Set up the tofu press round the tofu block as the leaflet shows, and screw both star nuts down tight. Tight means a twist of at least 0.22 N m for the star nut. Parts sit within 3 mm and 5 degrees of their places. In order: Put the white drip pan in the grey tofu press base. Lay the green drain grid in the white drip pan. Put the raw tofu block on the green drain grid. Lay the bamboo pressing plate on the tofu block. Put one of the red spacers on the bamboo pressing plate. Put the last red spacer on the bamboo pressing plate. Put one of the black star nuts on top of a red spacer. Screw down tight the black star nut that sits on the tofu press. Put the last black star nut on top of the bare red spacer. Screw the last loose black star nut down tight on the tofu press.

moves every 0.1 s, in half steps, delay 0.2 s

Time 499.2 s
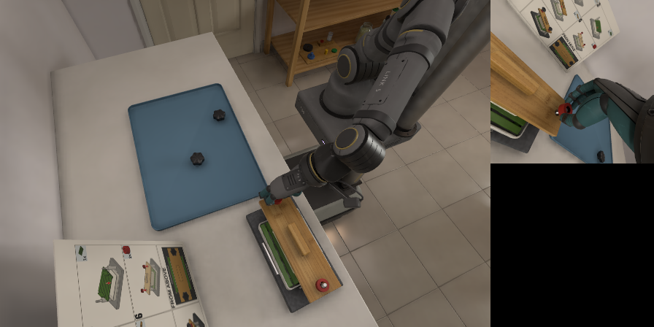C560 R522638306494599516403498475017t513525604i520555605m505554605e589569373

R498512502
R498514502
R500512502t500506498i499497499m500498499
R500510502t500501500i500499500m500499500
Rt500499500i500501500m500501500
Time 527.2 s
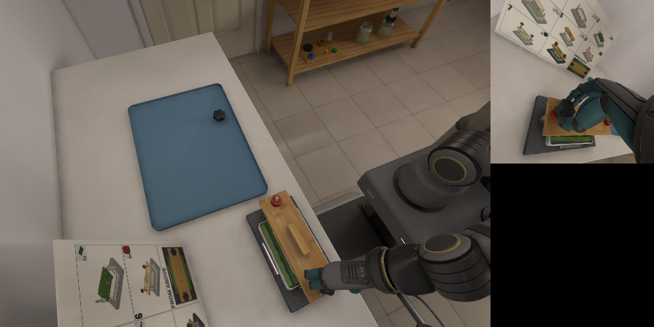C560 R543634262500600500409500541032t513517604i520562605m505561605e638576287

R498502500500632500500e409580424
R498500500500622498500t503512498i499495499
R498500502500590498500t501505500i499498500m500498500e415538477
R498498502t500499500i500501500m500501500
R500498502500490498500
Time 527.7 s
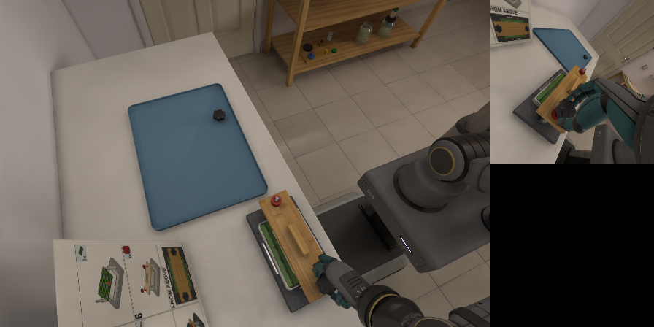C560 R543635262499600500481500598032t512517604i520562605m505561605e621592271

R500498500500440500500t501499500i500502500m500502500
R500496500500398500500t501498500i500503500m500502500
R500496502500376500500t500496500i500504500m500504500e591424564
R500498502502364500500t500495500i500505500m500507500
R500500502502360500500m501505500
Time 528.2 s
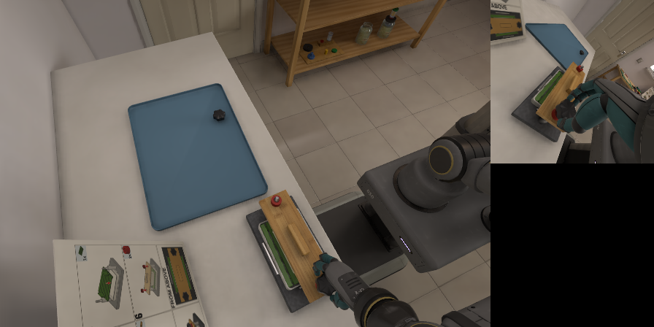C560 R542634262500600499450500587038t512514604i520565605m505564605e631585276

R500500502500358502500
R500498502500360502500
R500500502500370502500
R500504500500384500500
R498508500500394498500
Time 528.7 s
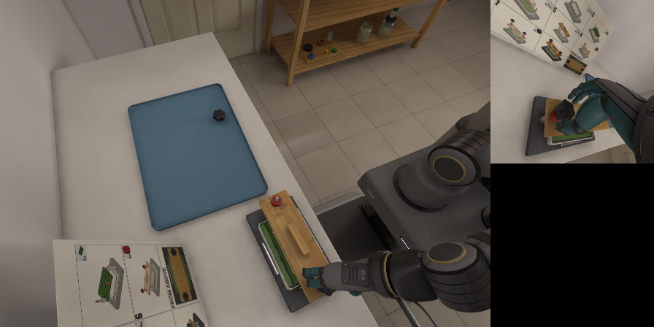C560 R543633262499600500401499488047t512510604i520569605m506569605e633564306

R498508502500400498500
R496504501500402500500
R496498501500402502500
R496498499500388502500
R498498500500374502500
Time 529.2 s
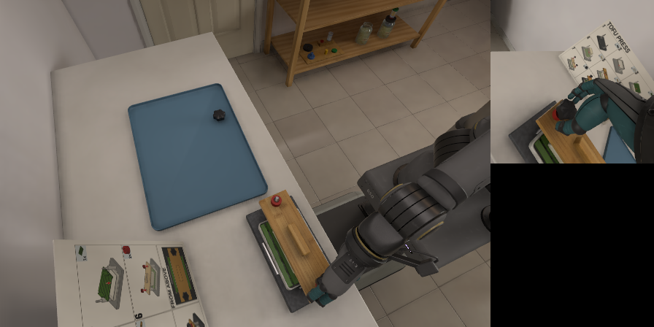C560 R543635262501600501438501422047t512510604i520569605m506569605e620561322

R498498502498364500500
R498496502498360500500
R497498504498358500500
R497498504500358500500
R497500504502360500500
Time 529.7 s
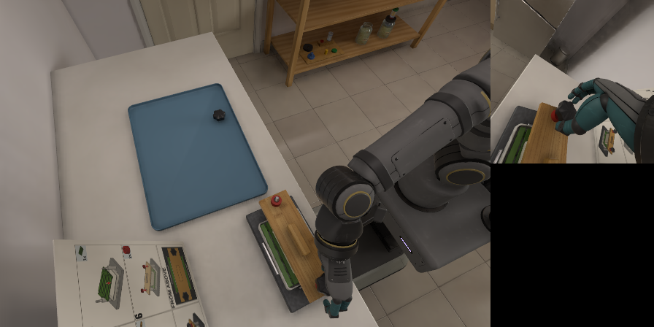C560 R543635262500600500534500406047t512510604i520569605m506569605e594569328

R497500504502362500500t500504500i500497500m500497500
R497500504502370500500t500506500i500491500m500492500
R498498502502386500500i500489500m500489500
R500498502502424500500t500505500i500495500m500495500
Rt500504500i500501500m500495500
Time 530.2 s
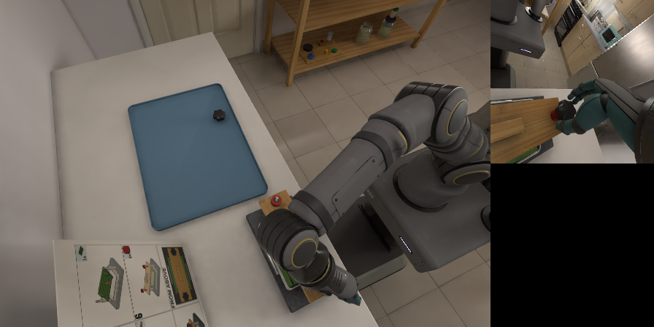C560 R543635262500600499596500472038t512514604i520564605m506565605e575587316

Ri500498500m500499500
Rt500509499i499495499m500497499
Rm500496498
Rt501507499i500497500m500497499
Rt501508499i500497500m500496499
